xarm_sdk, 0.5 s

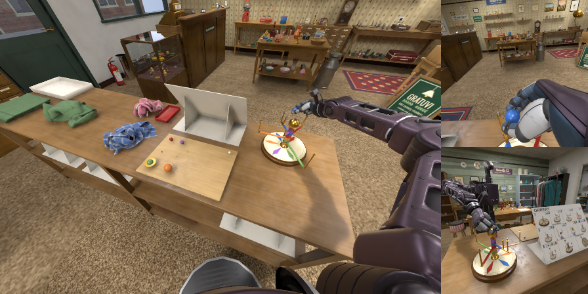R 639 -452 209, 53 47 -70, 67 -74 1, 16, tips 13 24 104, 20 52 106, 5 54 105, -9 36 48, -18 35 43. Base. Head -10 47. Camera 129 -18 587, 67 -12 -73, -17 -98 0
arm.set_servo_cartesian([639.5, -451.5, 208.6, 179.5, -45.2, 42.2])
arm.set_gripper_position(168)
arm.move_thumb(12.5, 24.4, 104.1)
arm.move_index(20.4, 51.6, 105.6)
arm.move_middle(5.0, 54.3, 105.0)
arm.move_ring(-8.8, 35.8, 47.5)
arm.move_little(-18.2, 35.0, 42.9)
base.move(0.0, 0.0, 0.0)
head.move(-10.0, 47.0)

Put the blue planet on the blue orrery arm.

arm.set_servo_cartesian([640.1, -456.1, 199.8, 179.9, -45.0, 41.1])
arm.set_gripper_position(11)
arm.move_thumb(13.5, 31.4, 102.1)
arm.move_index(19.4, 47.6, 103.6)
arm.move_middle(5.0, 50.1, 103.6)
arm.move_ring(-9.0, 36.0, 47.3)
arm.move_little(-17.9, 35.0, 42.9)
